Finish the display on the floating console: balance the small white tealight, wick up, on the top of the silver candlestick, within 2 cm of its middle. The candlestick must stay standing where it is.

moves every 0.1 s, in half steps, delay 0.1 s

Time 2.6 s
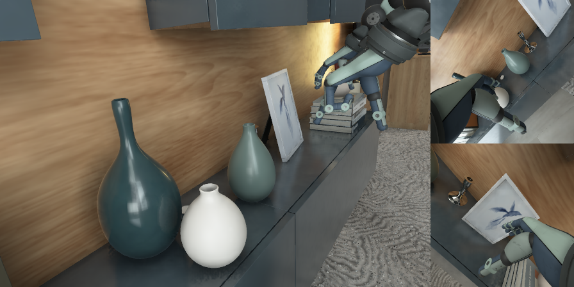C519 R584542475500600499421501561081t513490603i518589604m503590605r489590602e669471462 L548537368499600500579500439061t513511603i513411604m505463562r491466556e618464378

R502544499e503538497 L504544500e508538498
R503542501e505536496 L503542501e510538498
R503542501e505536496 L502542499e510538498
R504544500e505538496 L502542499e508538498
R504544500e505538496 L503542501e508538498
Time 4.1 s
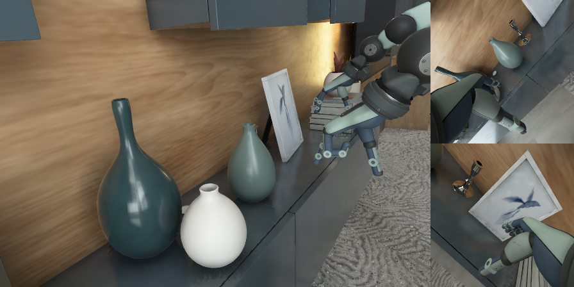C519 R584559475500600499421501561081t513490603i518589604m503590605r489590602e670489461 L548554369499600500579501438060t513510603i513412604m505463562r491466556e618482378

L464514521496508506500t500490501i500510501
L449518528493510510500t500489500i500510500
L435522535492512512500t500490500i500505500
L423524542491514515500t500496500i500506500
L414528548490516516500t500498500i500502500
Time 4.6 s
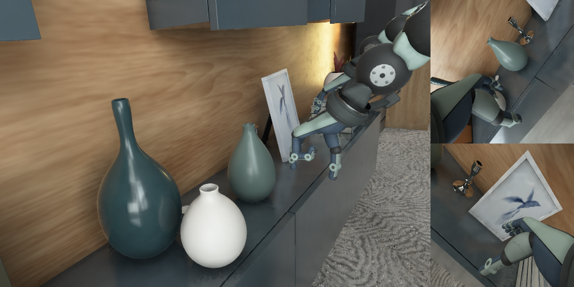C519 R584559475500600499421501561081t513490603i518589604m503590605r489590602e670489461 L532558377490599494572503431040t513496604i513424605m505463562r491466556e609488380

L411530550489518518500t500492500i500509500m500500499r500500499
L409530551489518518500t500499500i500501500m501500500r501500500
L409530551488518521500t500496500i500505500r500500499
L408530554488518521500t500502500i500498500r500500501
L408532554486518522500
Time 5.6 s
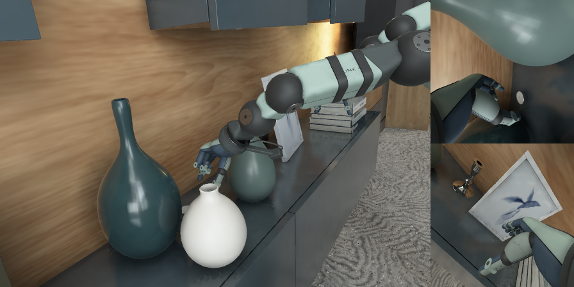C519 R584559475500600499421501561081t513490603i518589604m503590605r489590602e670489461 L482575404450585482541504409036t513494605i513428605m505463562r492466556e580521381

R504502500 L457526522488516521500
L471522513490514516500
L483518506491512513500
L493514503493510510500
L498510501496506506500
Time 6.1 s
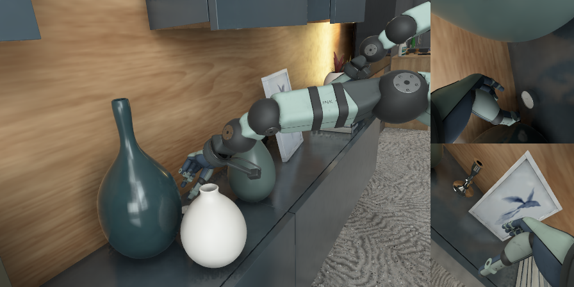C519 R584559475500600499421501561081t513490603i518589604m503590605r489590602e670489461 L473580408437575481529501404036t513494605i513428605m505463562r492466556e575532378

hold
hold
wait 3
L509500500
hold
L509500500
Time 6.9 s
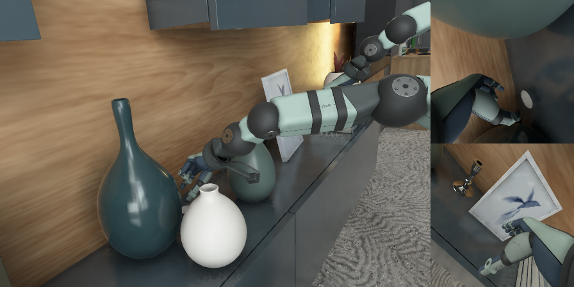C519 R584559475500600499421501561081t513490603i518589604m503590605r489590602e670489461 L473581408436574482528501404036t513494605i513428605m505463562r492466556e575532378

hold
L504500500
hold
L504508498
L504518494498500501500
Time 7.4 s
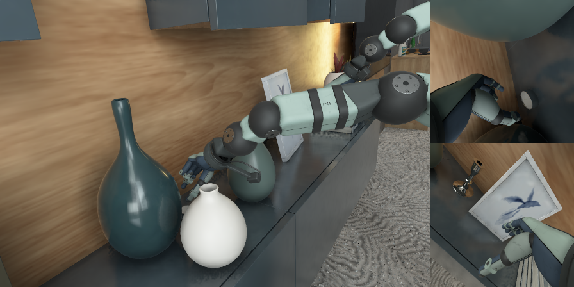C519 R584559475500600499421501561081t513490603i518589604m503590605r489590602e670489461 L474581408436574482528500404036t513494605i513428605m505463562r492466556e575532379

L503528492
L503534492
L503536492
L501532493
L502526495
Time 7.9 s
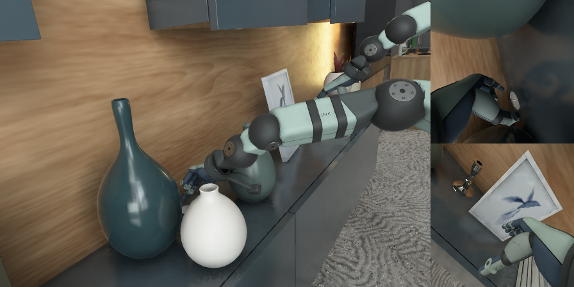C519 R584559475500600499421501561081t513490603i518589604m503590605r489590602e670489461 L473589406436574481528500404036t513494605i513428605m505463562r492466556e574536378

L503518497
L504510500
L504504500
hold
hold
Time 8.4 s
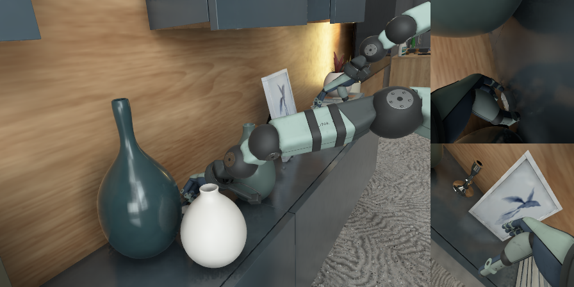C519 R584559475500600499421501561081t513490603i518589604m503590605r489590602e670489461 L473592405436574481528500404036t513494605i513428605m505463562r492466556e574538378

Lt500498500i500503500
Lt500495500i500505500
Li500505500
Lt500496500i500505500
Lt500496500i500505500
Lt500496500i500505500
Lt500496500i500505500
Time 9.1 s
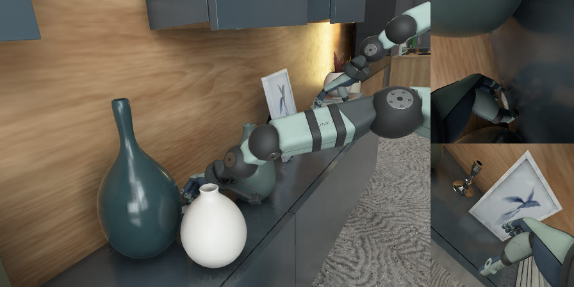C519 R584559475500600499421501561081t513490603i518589604m503590605r489590602e670489461 L473592405436574481528500404024t513487605i513437605m505463562r492466556e574538378

Lt499496500i499505500
Lt499496500i499502500
Lt500497499i500503499r500500499
Lt501493499i501508499m500500498r500500498
Lt501489498i502512498m500500497r500500497
L503496501
L503486501t501487498i501512497m500500497r500500498
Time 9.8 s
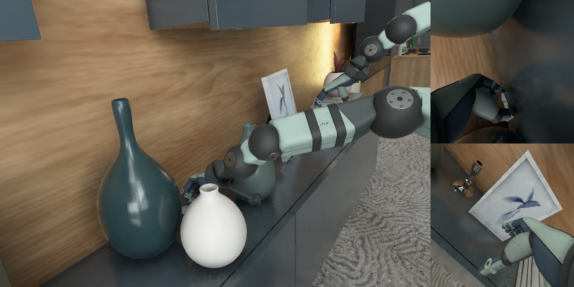C519 R584559475500600499421501561081t513490603i518589604m503590605r489590602e670489461 L473592405436574481528500404021t513485604i513440605m505463560r492466554e574538378

L504472500500502500500r500500498
L505456502500504500500m500500497r500500498
L510444507499506498500r500500498
L516432519499514498500
L523424531498520496500m501500498r500500498
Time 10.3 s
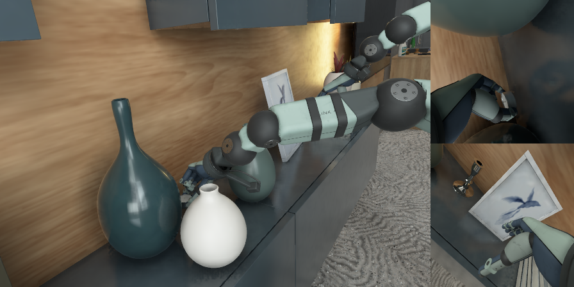C519 R584559475500600499421501561081t513490603i518589604m503590605r489590602e670489461 L474581407436575483524499403021t513485604i513440605m505463556r492466551e574532376

L533424542500522496500
L541428551500522496500
L547430558499522498500m500499498r500499498
L551436558499522498500
L557444562501522497500
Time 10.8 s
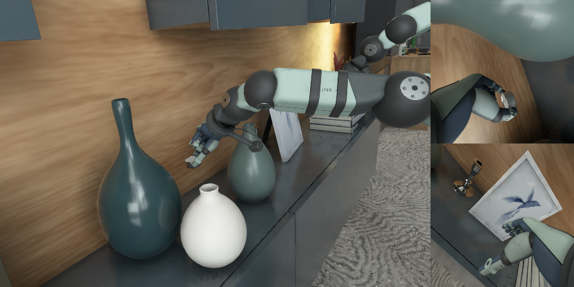C519 R584559475500600499421501561081t513490603i518589604m503590605r489590602e670489461 L481563419436576495506498400021t513485604i512440605m506463554r492466549e572531370

L562450562501522497500
L568458566500522500500r500499499
L572468566500522500500
L578478563503522501500e536446539
L579486561503522501500e549438548
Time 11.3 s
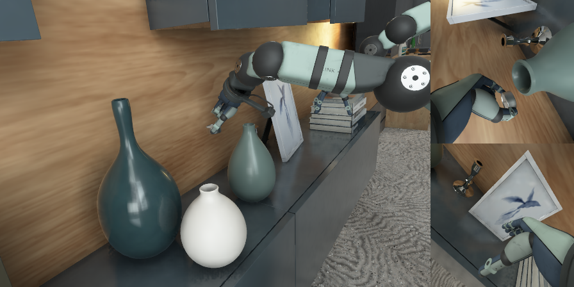C519 R584559475500600499421501561081t513490603i518589604m503590605r489590602e670489461 L497550438437577509483498401022t513485604i512440605m506462553r492464547e578521378

L581492560501520502500e552446551
L576502555501520502500e544466543
L567508549501518502500
L554512541503516501500
L545514534503512501500
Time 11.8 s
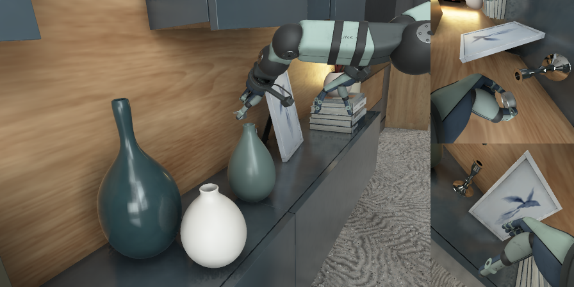C519 R584559475500600499421501561081t513490603i518589604m503590605r489590602e670489461 L515548454438576522466499406022t513485604i512440605m506462553r492464547e590512390

L537512527502510504500
L526510519501508502500
L518508511
L510506502500502500500
hold
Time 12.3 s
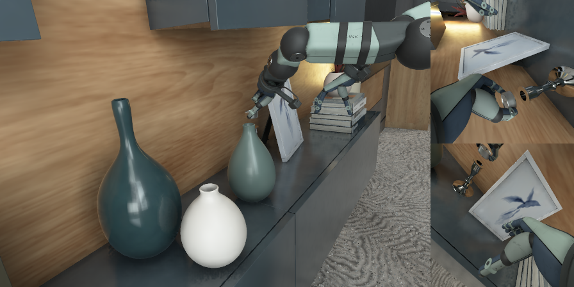C519 R584559475500600499421501561081t513490603i518589604m503590605r489590602e670489461 L521550460439575527460500409022t513485604i512440605m506462553r492464547e593511393

L505502497
hold
hold
hold
L505504496
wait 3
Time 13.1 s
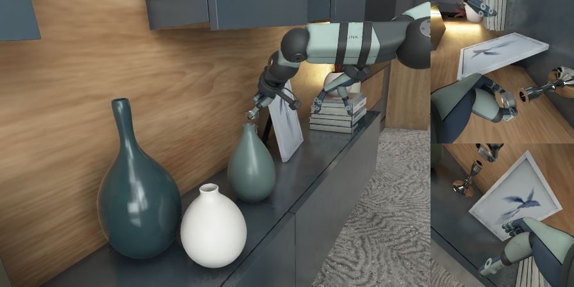C519 R584559475500600499421501561081t513490603i518589604m503590605r489590602e670489461 L521550460439575527459500409022t513485604i512440605m506462553r492464547e594511394

L504506498
L504510498
L504514498
L504514500
L504514500
L504514498
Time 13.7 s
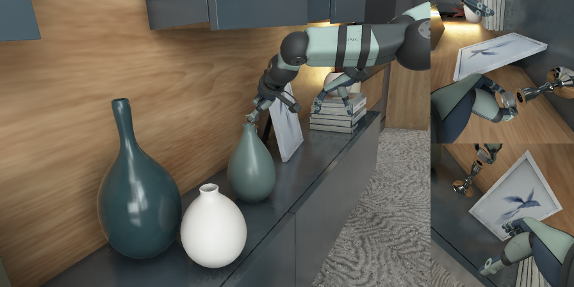C519 R584559475500600499421501561081t513490603i518589604m503590605r489590602e670489461 L521553460439575527459500409022t513485604i512440605m506462553r492464547e594512395

L504514498
L504512498
L504512498
L504512498
L506512499
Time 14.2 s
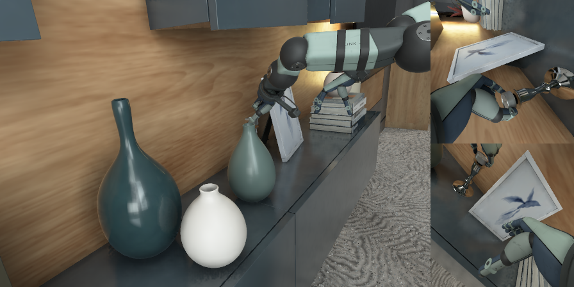C519 R584559475500600499421501561081t513490603i518589604m503590605r489590602e670489461 L521555460439574527459500409022t513485604i512440605m506462553r492464547e594513395

L506510499
L504508498
L504508498t500487498
L504502498
R502502499 L504500498
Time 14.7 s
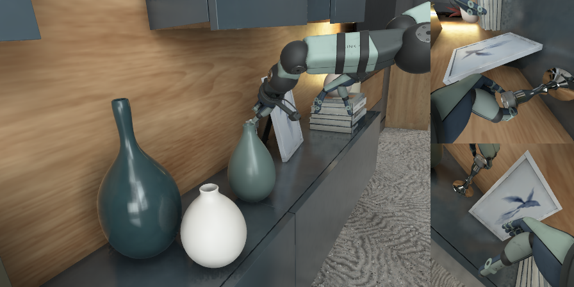C519 R584559475500600499421501561081t513490603i518589604m503590605r489590602e670489461 L521557460439574527459500409022t512485604i512440605m506462553r492464547e594514396

hold
hold
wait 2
Lt500490498i501509498
L504500498t500496500i500503500
L504498498t500501500i500499500
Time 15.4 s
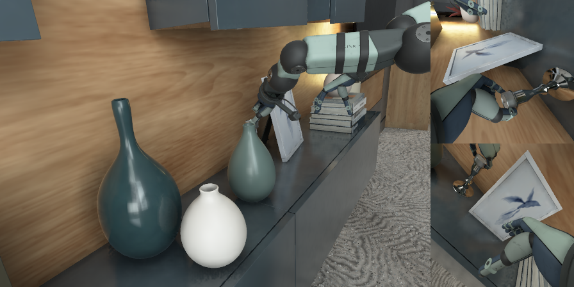C519 R584559475500600499421501561081t513490603i518589604m503590605r489590602e670489461 L521557460439575527459500409022t512485604i512440605m506462553r492464547e594514396

hold
L505498497t500501500
L505496497t500501500i500499500
L505488497t500503500i500498500
L505478497t500506500i500493500m500501502r500501502
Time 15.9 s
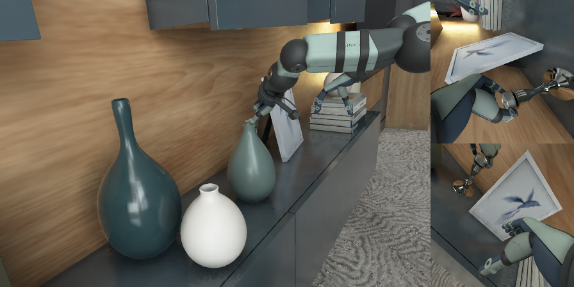C519 R584559475500600499421501561081t513490603i518589604m503590605r489590602e670489461 L521556460439575527459500409025t512487605i512438605m506462553r492464547e594513395

L509470491503500501500t500508500i500490500m500500505r500501504
L517466479504500500500t500510500i500488500m500500505r500500505
L533476461t501510500i501488500m500500505r500501505
L546488441t501511500i501489500m500500504r500501504
L556498430t501511499i501489499m500501504r500501503e550442490
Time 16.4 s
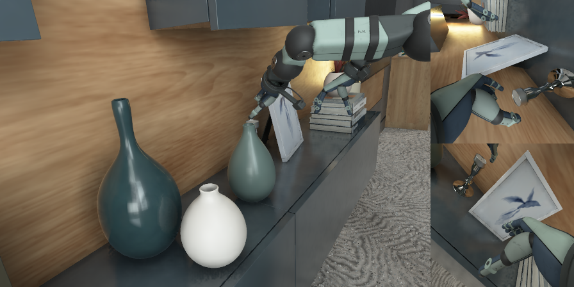C519 R584559475500600499421501561081t513490603i518589604m503590605r489590602e670489461 L525549454439574528459501409045t512500605i513422605m506463559r492465553e602504395

L559504427t500509498i500491498e547436474
L554508431r500500501e539442466
L547508439497500499500t500503499i500497499r500500501e534450464
L540510448e528458465
L535508457497500499500e524466467
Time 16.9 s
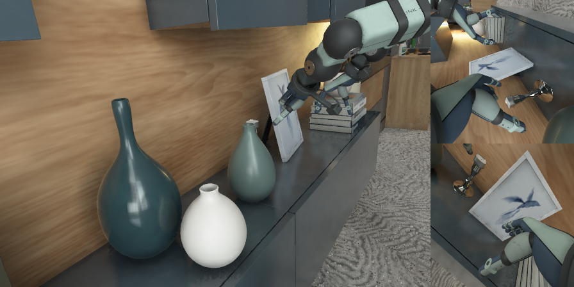C519 R584559475500600499421501561081t513490603i518589604m503590605r489590602e670489461 L537549437439574528459501409060t512510603i513412604m506464562r492466555e611492390

L527506468e518474472
L520504476e514480478
L514504487e509486487
hold
L502502499498500501500
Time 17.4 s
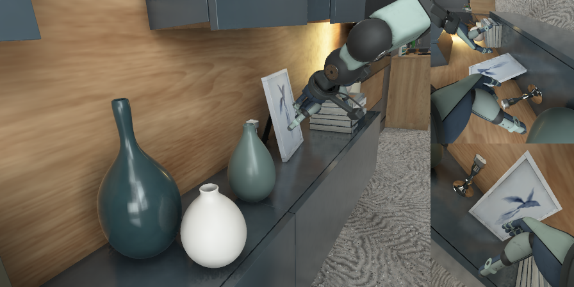C519 R584559475500600499421501561081t513490603i518589604m503590605r489590602e670489461 L543550429439574527460500409061t513511603i513411603m506464562r492466555e615487384

hold
L502500499
hold
hold
hold
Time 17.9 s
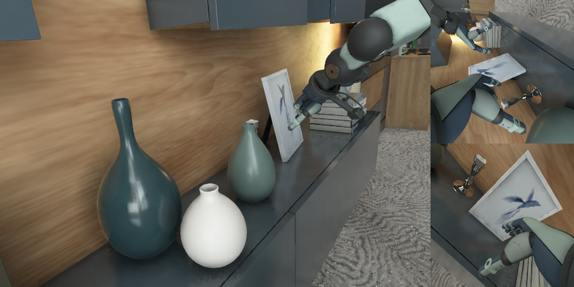C519 R584559475500600499421501561081t513490603i518589604m503590605r489590602e670489461 L543550429439574527460500409061t513511603i513411603m506464562r492466555e615487384

hold
hold
hold
hold
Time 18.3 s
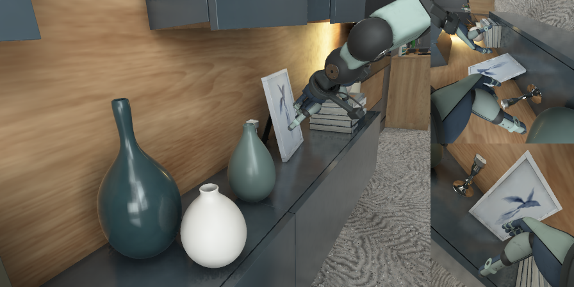C519 R584559475500600499421501561081t513490603i518589604m503590605r489590602e670489461 L543550429438574527460500409061t513511603i513411603m506464562r492466555e615487384

hold
hold
hold
hold
hold
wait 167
done
